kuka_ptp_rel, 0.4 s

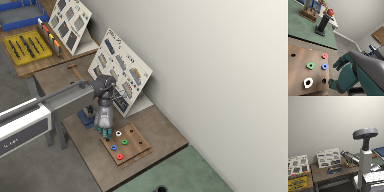R joints -23 81 164 -25 -108 137, 602 144 100, 1 1 -100, -43 -90 -1, 35, tips 15 23 122, 23 73 123, 6 73 123, -9 31 79, -18 32 70. Torso joints 704. Base. Camera 361 -523 1093, 36 59 -72, 89 -44 9

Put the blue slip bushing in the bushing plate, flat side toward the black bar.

PTP_REL {A1 4.52, A2 -2.48, A3 13.3, A4 3.99, A5 -0.08, A6 7.19}
GRIP(35.1)
